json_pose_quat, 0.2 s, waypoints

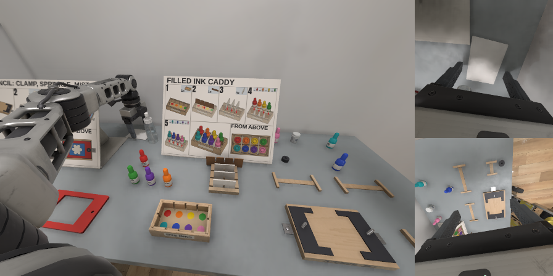R 493 -240 266, 0 0 -100, -89 -46 0, 110. L 482 597 30, 0 0 -100, 96 27 0, 90. Base. Head 29 35. Camera 117 42 398, 72 39 -58, 48 -88 0
{"right": {"position": [0.493, -0.240, 0.266], "rotation": [0.000, -0.855, 0.519, -0.001], "gripper": 0.110}, "left": {"position": [0.482, 0.597, 0.030], "rotation": [0.002, -0.604, -0.797, -0.001], "gripper": 0.090}, "base": [0.000, 0.000, 0.000], "head": [0.500, 0.618]}

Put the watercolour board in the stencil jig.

{"left": {"position": [0.482, 0.598, 0.016], "rotation": [0.001, -0.603, -0.797, -0.002]}}
